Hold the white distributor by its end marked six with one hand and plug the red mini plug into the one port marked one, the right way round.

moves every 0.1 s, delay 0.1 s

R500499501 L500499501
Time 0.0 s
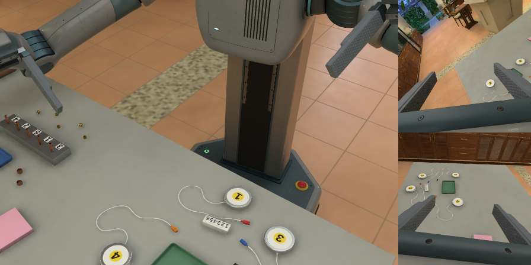C540 R421619390559550437425503433128e390643494 L552574360433537436448539576128e649615393

R503500500 L498502502503499501500
R508502499500499501460 L496506503507497502460
R518506497501498502460 L491515505514493504460
R528509495501496502460 L487523508522489506460
R537513493502495503460 L481533510530484508460e475492480
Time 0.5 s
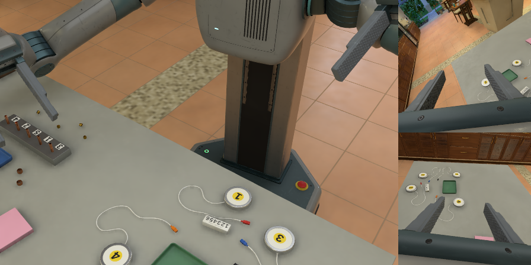C540 R424620389559551438426503432077e391643493 L550578360435541437444529577074e647615391

R544517492502494504460 L477540512536480510460e477485482
R550520492502494504480 L475547514540476510468e482479485
R552522492502494504500 L475550515541473510500e483477487
R552523493502494504500 L475552516540470509500e480479486
R551524493502493504500 L475553516538468508500e476481486
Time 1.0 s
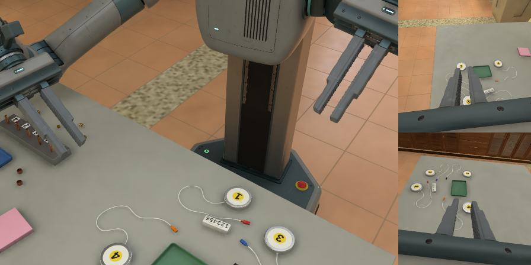C540 R446630384561557445433501426028e398647484 L539599366448568448418477553015e637606384

R552525494502493504500 L475554516536466506500e474484485
R551525495502493504500 L475555516535464505500e469491484
R551526497502494503500 L475557516534462503500e467493484
R550527497502494503500 L475558516532460501500e464495484
R550528498502494503500 L475559516530459499500e460500484
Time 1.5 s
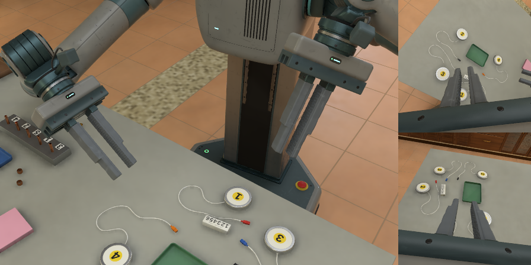C540 R466640381563562452440500420028e405651478 L529620371465587464408460494015e627602378

R549529499502494503500 L475560517527458497500e459502485
R548530500502494503500 L476562517525457495500e457509486
R548529501502494503500 L476561516523456493500e452515488
R546529503501494503500 L478560516520458492500e454525491
R541526503501495503500 L479555515517461492500e456527494
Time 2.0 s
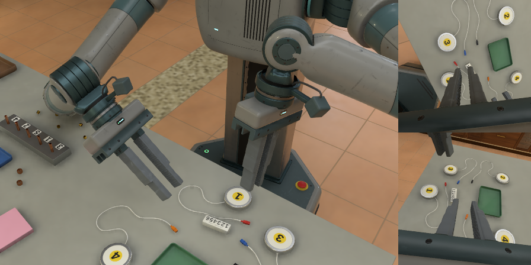C540 R488654380563566461447500415028e417657470 L518650378490599488436484425015e605606372

R534523504501496502500 L482545512513468493500
R500500500500500500500 L500500500500500500500
R496498500 L505483496
L507478495
L501494500
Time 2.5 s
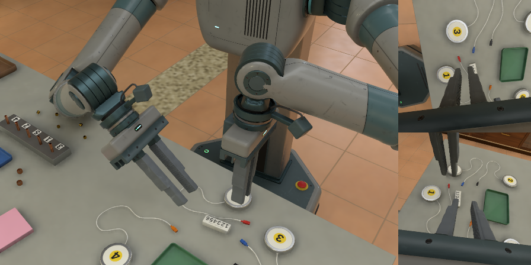C540 R492655380563567461449498414028e418658470 L517655380493599492445490417015e602608371

R499499501 L499497500
R499500500
Re496496500
Re492493501
Re489490502
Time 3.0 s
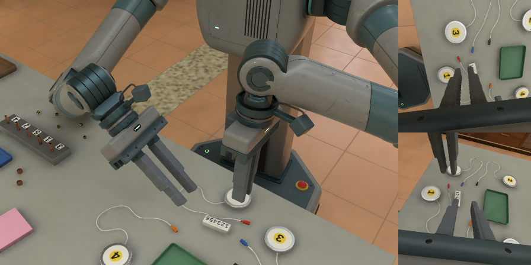C540 R491656380563567461449499414028e418657470 L517654380493599492445489417015e602608371

L501498502
hold
L501500501
L500500501
R500499501
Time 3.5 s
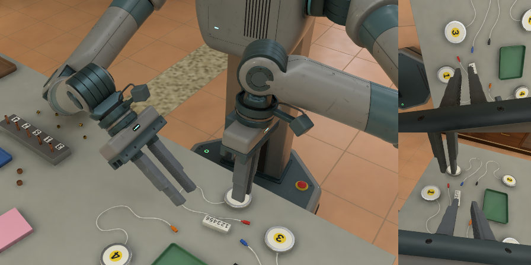C540 R491655380563567461449499414028e415655470 L517654380493599492445489417015e602608371

Re493492500
Re483482502
Re474470503
Re471464503
Re472461503
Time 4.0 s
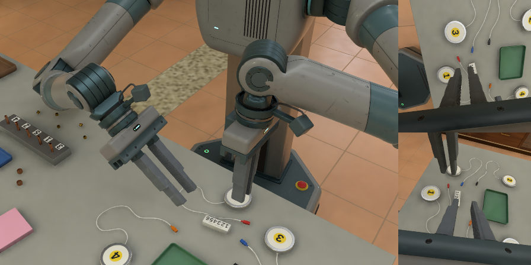C540 R491655380563567461449499414028e411650471 L516654380493599492445489417015e602608371

Re474461503
Re477460502
Re480459501
Re482459501
Re485460500
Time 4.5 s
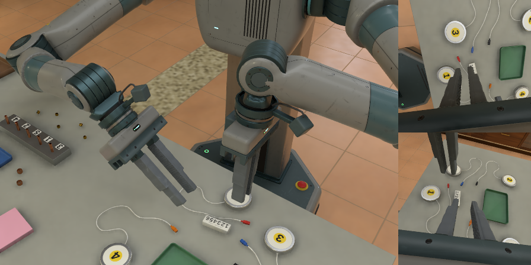C540 R491655380563567461449498414028e400633472 L516654380493599492445489417015e602608371

hold
Re496484499
hold
hold
hold
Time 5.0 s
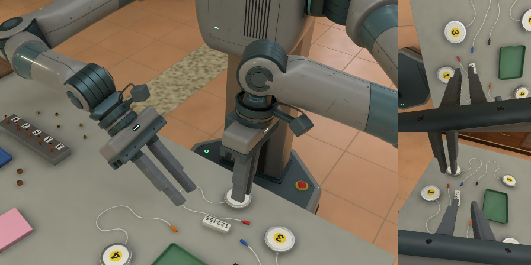C540 R491655380563567461449499414028e396621472 L516654380493599492445489417015e602608371

hold
R508506500500499500500 L500509502501496499500
R518515499501498500500 L501519502503492498500
R529525498501496500500 L501532503505488497500
R534530496501496501500 L501539503506486497500
R529532497501497501500 L501541504505486497500
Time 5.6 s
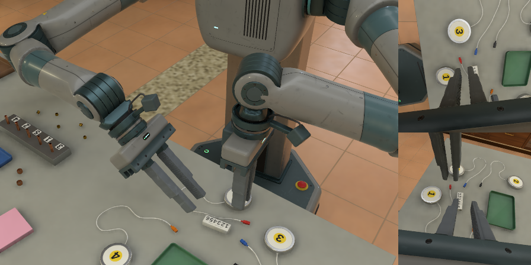C540 R499662379564568464452500412028e400625467 L517663380497600496455495411015e601613372

R519530499 L501537503504488497500
R509523500500499500500 L501527503503492498500
R503516502 L500518502
R501508501 L500509501
hold
